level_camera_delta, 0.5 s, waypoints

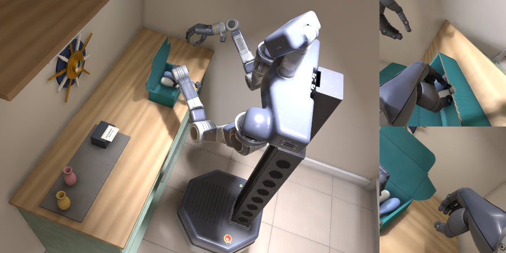R 165 1058 1395, -42 91 5, -90 -42 11, 24, tips 15 27 124, 21 66 125, 4 66 126, -12 67 122, -28 69 109. L 98 1184 1216, -26 94 19, -31 11 -94, 15, tips 17 -24 124, 17 -65 126, 7 -45 63, -10 -43 56, -22 -42 51. Base. Camera 1234, 11 78 61, 99 -14 0

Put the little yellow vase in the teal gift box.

R500499499500500500501t500500500i500500500m500500500r500501500l500500500 L500420450510488491520t499513500i499484500m499501510r500502508l500502507 B499500500
